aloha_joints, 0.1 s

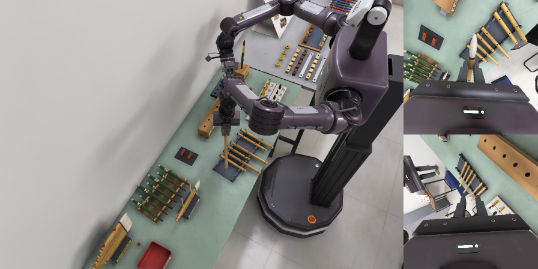R joints 87 34 -97 75 -64 43 115, 514 -56 1016, -29 65 -70, 27 -65 -72, 22. L joints 114 31 -128 102 -67 14 82, 477 185 989, -2 9 -100, -96 -26 0, 12. Torso joints 800. Base. Camera 331 986 2220, 17 -52 -84, -96 -27 -3
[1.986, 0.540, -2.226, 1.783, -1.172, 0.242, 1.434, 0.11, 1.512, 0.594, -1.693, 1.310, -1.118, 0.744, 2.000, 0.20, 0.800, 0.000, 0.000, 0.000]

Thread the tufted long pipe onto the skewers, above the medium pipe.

[2.020, 0.497, -2.338, 1.667, -1.236, 0.255, 1.198, 0.00, 1.572, 0.585, -1.804, 1.249, -1.173, 0.641, 1.968, 0.20, 0.801, 0.000, 0.000, 0.000]
